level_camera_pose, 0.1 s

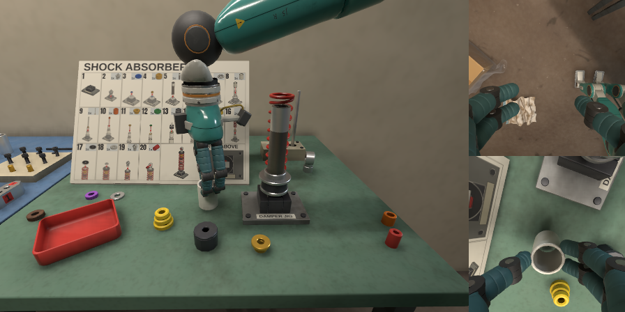R -51 214 351, 0 100 1, 38 1 -93, 29, tips 0 -24 145, 12 22 147, -12 23 147. L -473 -32 -279, 0 100 0, 70 0 72, 60, tips 0 39 145, 12 -38 146, -12 -38 146. Base. Head -46 25. Camera 275, 0 42 91, 100 0 0
R487553338500600501538501407029t500500500i500500500m500500500 L382492180500600500570500572060t500500500i500500500m500500500 B500500500 E500500

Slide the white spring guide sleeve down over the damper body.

R488545338500600501538501407015t500513496i500489497m500489497
